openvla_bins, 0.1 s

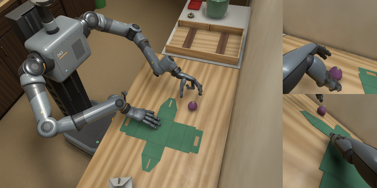R 12 158 1326, 27 63 73, 89 12 -43, 29, tips 57 103 74, 33 143 97, 6 155 99, -22 145 96. L 274 1 1285, 13 99 1, -99 13 2, 88, tips 17 5 123, 28 -99 125, 6 -99 125, -13 -40 67. Base. Camera 1859, -9 -62 -78

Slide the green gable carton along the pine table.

128 126 129 128 128 128 37 128 128 128 128 128 128 128 128 128 128 126 129 128 128 128 128 128 128 234 128 128 128 128 128 128 128 128 128 128 128 128 128 128 128
